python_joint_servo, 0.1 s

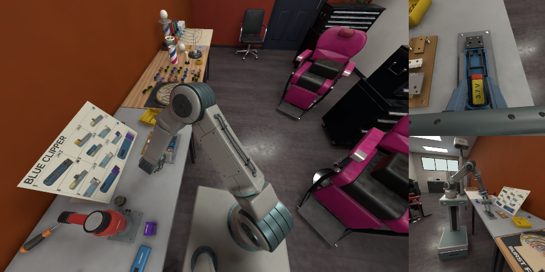R joints -45 51 33 116 79 -63 150, 353 433 44, 70 4 -72, 5 -100 -1, 31. Torso joints 547. Base. Camera -4 163 729, 58 9 -81, 16 -99 0
arm.servo_j([-0.782, 0.885, 0.584, 2.027, 1.379, -1.096, 2.611])
arm.gripper.move(0.031)
torso.move(0.547)
base.move(0.000, 0.000, 0.000)

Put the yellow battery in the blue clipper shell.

arm.servo_j([-0.810, 0.797, 0.624, 2.045, 1.458, -1.136, 2.570])
